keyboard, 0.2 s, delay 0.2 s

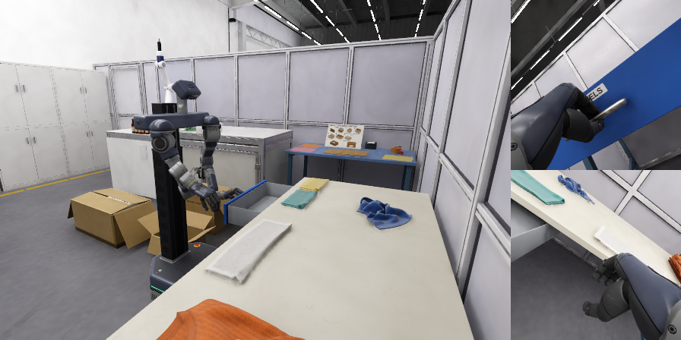R -204 505 1213, 23 97 4, 90 -20 -38, 44, tips 15 17 124, 21 76 126, 4 76 125, -13 77 122, -27 79 109. L -82 651 1703, 80 43 -42, -37 90 21, 0, tips 16 -38 123, 20 -49 124, 4 -48 122, -12 -48 120, -28 -53 110. Base. Camera 1346, 0 25 97, 100 -1 0

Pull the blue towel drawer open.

L> a2 w1 index 0 1 0 little 0 1 0
